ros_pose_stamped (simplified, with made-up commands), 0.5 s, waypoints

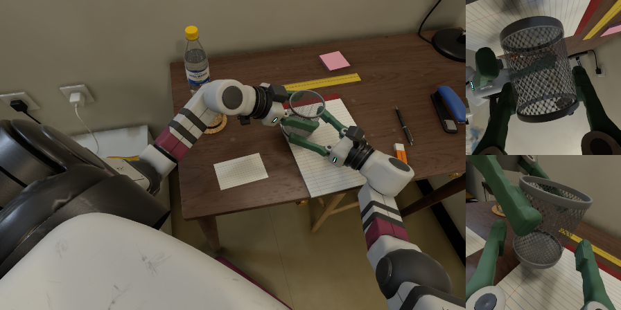R 523 102 89, 19 98 -12, 98 -19 0, 100. L 522 125 128, 67 -59 -45, 66 75 -1, 80. Camera 105 39 604, 41 28 -87, 57 -82 0
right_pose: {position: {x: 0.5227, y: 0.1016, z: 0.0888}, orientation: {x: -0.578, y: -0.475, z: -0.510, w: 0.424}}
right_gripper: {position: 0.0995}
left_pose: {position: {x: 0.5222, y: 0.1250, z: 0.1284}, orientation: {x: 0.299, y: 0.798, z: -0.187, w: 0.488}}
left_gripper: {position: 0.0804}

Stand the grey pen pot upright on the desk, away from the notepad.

right_pose: {position: {x: 0.5079, y: 0.0291, z: 0.0980}, orientation: {x: -0.578, y: -0.475, z: -0.511, w: 0.424}}
left_pose: {position: {x: 0.5220, y: 0.1244, z: 0.1290}, orientation: {x: 0.299, y: 0.798, z: -0.186, w: 0.489}}
left_gripper: {position: 0.0687}
